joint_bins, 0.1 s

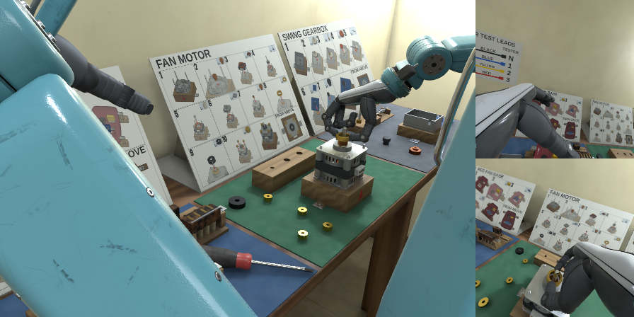R joints 20 58 -44 111 45 -39 51, 429 -225 127, -2 43 -90, 100 4 0, 14, tips 17 26 107, 17 66 108, 7 45 64. L joints -2 23 50 129 82 -86 33, 357 351 372, 32 -80 -50, -95 -30 -13, 96, tips 15 12 123, 21 -106 124, 4 -106 125. Torso joints 475. Base. Camera 6 528 484, 62 -65 -43, -72 -69 2

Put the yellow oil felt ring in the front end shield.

128 127 128 127 128 129 128 0 128 128 128 128 128 128 128 128 128 128 128 128 128 128 128 128 255 128 128 128 128 128 128 128 128 128 128 128 128 128
